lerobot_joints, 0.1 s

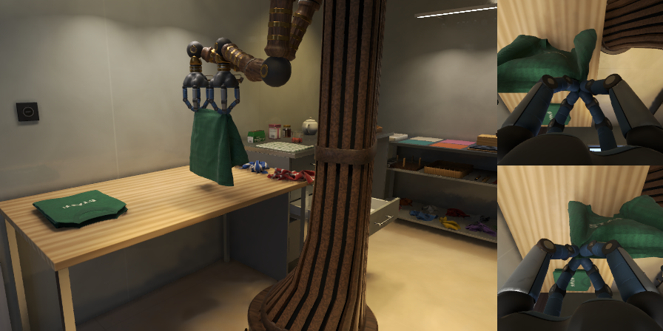R joints -14 17 -5 91 1 -107 -96, 631 -59 1203, 0 0 -100, -43 90 0, 8, tips 0 -15 174, 14 -1 173, -2 13 173, -10 3 172. L joints -65 -2 31 114 1 -112 60, 440 10 1203, 0 0 -100, -90 -43 0, 7, tips 0 13 174, 14 -1 174, 0 -14 173, -8 2 171. Torso joints 840. Base. Camera -333 1443 1319, 40 -89 -22, -91 -41 0
{"right_j1.pos": -14.5, "right_j2.pos": 17.0, "right_j3.pos": -5.0, "right_j4.pos": 90.7, "right_j5.pos": 1.5, "right_j6.pos": -107.4, "right_j7.pos": -95.7, "right_grip.pos": 4, "right_thumb_x.pos": 0.0, "right_thumb_y.pos": -15.0, "right_thumb_z.pos": 173.8, "right_index_x.pos": 13.5, "right_index_y.pos": -1.1, "right_index_z.pos": 173.4, "right_middle_x.pos": -1.8, "right_middle_y.pos": 12.9, "right_middle_z.pos": 173.4, "right_ring_x.pos": -10.4, "right_ring_y.pos": 2.6, "right_ring_z.pos": 172.3, "left_j1.pos": -65.2, "left_j2.pos": -2.2, "left_j3.pos": 31.2, "left_j4.pos": 114.0, "left_j5.pos": 0.8, "left_j6.pos": -112.1, "left_j7.pos": 59.7, "left_grip.pos": 4, "left_thumb_x.pos": 0.0, "left_thumb_y.pos": 13.2, "left_thumb_z.pos": 173.6, "left_index_x.pos": 13.8, "left_index_y.pos": -0.5, "left_index_z.pos": 173.5, "left_middle_x.pos": 0.2, "left_middle_y.pos": -13.6, "left_middle_z.pos": 173.4, "left_ring_x.pos": -7.9, "left_ring_y.pos": 1.7, "left_ring_z.pos": 171.2, "t1.pos": 840.0, "forward.pos": 0.0, "left.pos": 0.0, "turn_left.pos": 0.0}

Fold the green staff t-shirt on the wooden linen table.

{"right_j1.pos": -14.4, "right_j2.pos": 17.1, "right_j3.pos": -5.0, "right_j4.pos": 90.8, "right_j5.pos": 1.5, "right_j6.pos": -107.6, "right_j7.pos": -95.8, "right_grip.pos": 0, "right_thumb_x.pos": 0.0, "right_thumb_y.pos": 4.8, "right_thumb_z.pos": 160.1, "right_index_x.pos": -17.7, "right_index_y.pos": 0.2, "right_index_z.pos": 149.4, "right_middle_x.pos": 0.0, "right_middle_y.pos": -19.0, "right_middle_z.pos": 148.3, "right_ring_x.pos": 19.5, "right_ring_y.pos": 0.4, "right_ring_z.pos": 148.3, "left_j1.pos": -65.3, "left_j2.pos": -2.1, "left_j3.pos": 31.3, "left_j4.pos": 114.2, "left_j5.pos": 0.8, "left_j6.pos": -112.4, "left_j7.pos": 59.7, "left_grip.pos": 0, "left_thumb_x.pos": 0.0, "left_thumb_y.pos": -6.4, "left_thumb_z.pos": 160.1, "left_index_x.pos": -17.4, "left_index_y.pos": -0.4, "left_index_z.pos": 149.3, "left_middle_x.pos": 0.3, "left_middle_y.pos": 19.0, "left_middle_z.pos": 148.3, "left_ring_x.pos": 18.1, "left_ring_y.pos": 0.0, "left_ring_z.pos": 150.1, "t1.pos": 838.9, "forward.pos": -0.1, "left.pos": 0.0, "turn_left.pos": 0.0}
